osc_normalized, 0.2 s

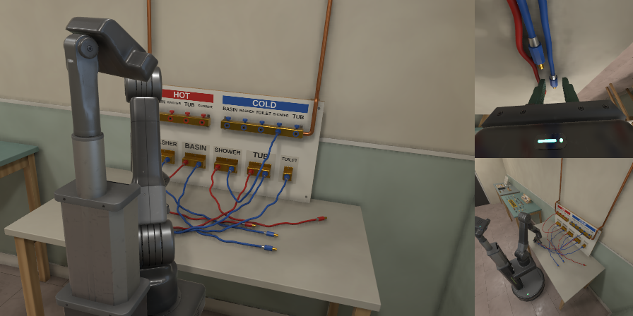R 324 230 827, -14 48 -87, -96 -28 0, 33. Base. Camera -701 -380 1531, 92 19 -34, 23 -97 6

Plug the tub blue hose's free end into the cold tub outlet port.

[-0.005, 0.019, -0.033, -0.003, 0.003, 0.002, 1.00, 0.000, 0.000, 0.000]
